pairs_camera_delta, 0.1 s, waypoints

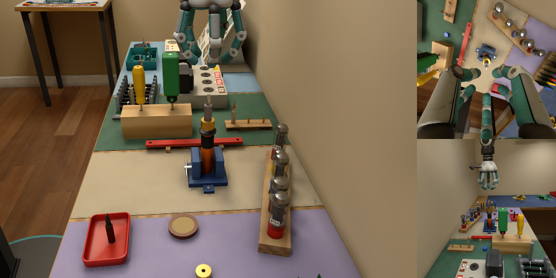R 1 -161 641, -1 84 54, -45 47 -76, 46, tips 0 -31 147, 29 -10 146, 19 25 146, -18 26 147, -29 -10 146. Base. Camera 506, 2 -84 -54

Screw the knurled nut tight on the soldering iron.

done
